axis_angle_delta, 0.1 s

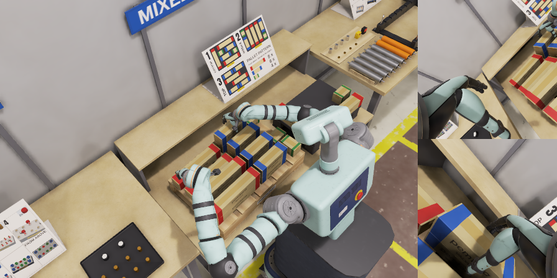R 652 -44 223, 0 0 -100, 100 3 0, 74, tips 12 -4 105, 18 82 105, 3 83 105. L 396 400 495, 0 0 -100, -100 0 0, 81, tips 13 10 103, 18 -89 104, 3 -90 105. Base. Camera -234 722 1674, 50 -35 -80, -67 -74 -9

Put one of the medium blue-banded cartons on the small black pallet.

right position: 0.0 0.0 -0.8; rotation: 0.41 -0.86 0.31 0.1; thumb: 0.0 0.0 0.0; middle: 0.0 0.0 0.0
left position: 0.0 0.0 0.0
